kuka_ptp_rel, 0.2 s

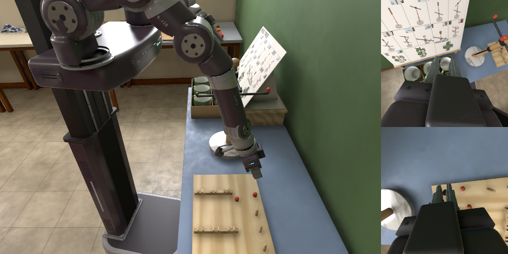R joints -10 72 52 38 -51 -6 47, 515 -92 70, 35 14 -93, 25 -97 -5, 12. L joints 71 31 29 114 -92 -45 9, 310 433 351, 68 -18 -71, -25 -97 1, 26. Torso joints 928. Base. Camera 446 -699 686, -20 79 -58, 97 22 -4

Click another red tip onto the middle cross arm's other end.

R: PTP_REL {A1 0.74, A2 -12.78, A3 16.01, A4 -3.47, A5 -1.15, A6 -11.57, A7 -3.46}
R: GRIP(0.1)
L: PTP_REL {A1 -0.02, A2 -0.73, A3 2.69, A4 -2.04, A5 -0.08, A6 0.00, A7 0.14}
SET_torso({t1 4.1})
